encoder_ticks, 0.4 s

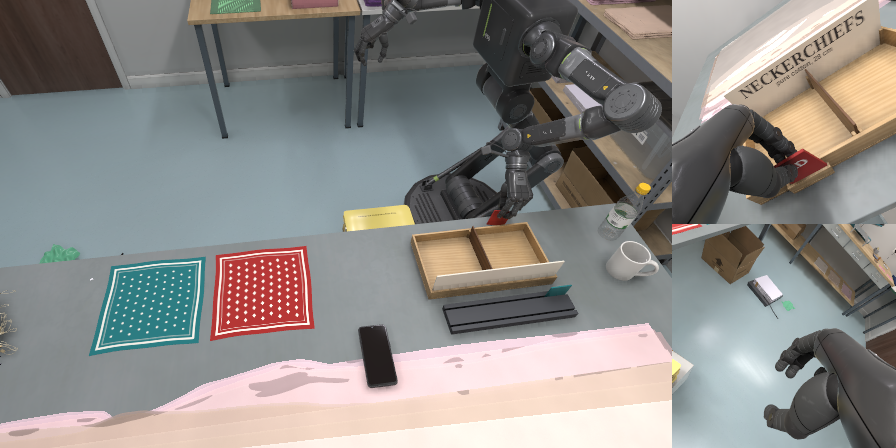R joints 78 19 -59 106 46 -108 66, 486 -35 324, -1 0 -100, 100 0 -1, 40, tips 15 19 124, 24 74 125, 6 75 125, -10 40 66, -21 39 59. L joints 20 99 -76 136 14 -84 158, 200 510 85, 16 14 -98, -9 -98 -16, 0, tips 15 -39 124, 25 -52 126, 7 -53 125, -10 -43 56, -22 -42 51. Torso joints 310. Base. Camera 895 1246 1081, -14 -62 -77, -98 21 1
2939,2263,1374,3256,2567,816,2804,40,15,19,124,24,74,125,6,75,125,-10,40,66,-21,39,59,2281,3172,1189,3601,2212,1091,3843,0,15,-39,124,25,-52,126,7,-53,125,-10,-43,56,-22,-42,51,310,0,0,2048

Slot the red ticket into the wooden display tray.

2939,2264,1374,3256,2567,816,2804,41,15,19,124,24,74,125,6,75,125,-10,41,66,-21,39,59,2283,3151,1192,3573,2233,1081,3842,0,16,-53,120,22,-45,123,6,-46,121,-10,-43,56,-21,-41,51,310,0,0,2048
